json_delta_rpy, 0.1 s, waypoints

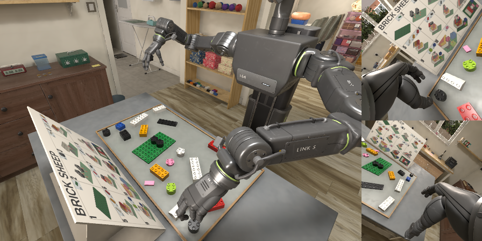R 388 -416 215, 1 12 -99, 100 -1 1, 81, tips 13 -11 103, 20 89 104, 5 90 105, -8 34 56, -18 33 50. L 689 224 107, 0 0 -100, -96 27 0, 44, tips 13 -11 104, 20 -68 106, 5 -67 105, -8 -34 55, -18 -33 50. Base. Camera 864 376 535, -52 -62 -59, -77 63 1

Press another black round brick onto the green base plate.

{"right": {"position": {"x": 35.3, "y": 42.2, "z": -24.7}, "rotation": {"roll": 6.7, "pitch": -0.4, "yaw": 1.4}, "thumb": {"thumb_x": -0.1, "thumb_y": 0.3, "thumb_z": 0.1}, "index": {"index_x": 0.1, "index_y": 0.0, "index_z": 0.0}, "middle": {"middle_x": -0.9, "middle_y": 0.0, "middle_z": 0.0}, "ring": {"ring_x": -0.1, "ring_y": 0.1, "ring_z": -0.3}, "little": {"little_x": -0.2, "little_y": -0.4, "little_z": 0.6}}, "left": {"position": {"x": 0.1, "y": -0.5, "z": 0.0}, "grip": 0.54, "thumb": {"thumb_x": 0.1, "thumb_y": 0.0, "thumb_z": 0.7}, "index": {"index_x": 0.0, "index_y": 0.8, "index_z": -0.5}, "middle": {"middle_x": 0.0, "middle_y": -0.2, "middle_z": 0.0}, "ring": {"ring_x": 0.0, "ring_y": 0.0, "ring_z": 0.1}, "little": {"little_x": 0.2, "little_y": 0.0, "little_z": 0.0}}, "base": {"forward": -0.1, "left": -0.2, "turn_left": -0.1}}
